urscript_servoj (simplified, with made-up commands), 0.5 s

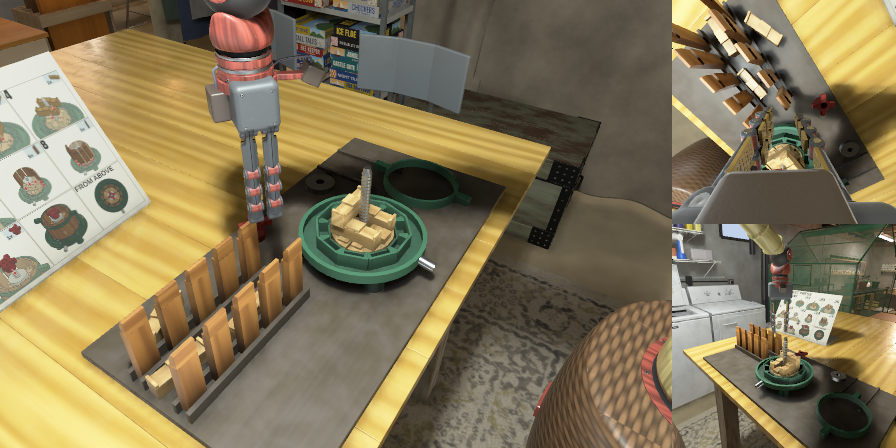R joints -19 16 21 81 0 62 -44, 617 199 168, 0 -1 -100, 89 -45 0, 36. Torso joints 276. Camera 195 548 558, 49 -60 -63, -76 -64 2
servoj([-0.3284, 0.2846, 0.3643, 1.4196, -0.0086, 1.0753, -0.7705])
rq_move(186)
set_torso([0.276])

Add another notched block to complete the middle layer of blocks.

servoj([-0.4675, 0.5145, 0.2799, 1.1578, -0.0075, 1.1850, -1.4653])
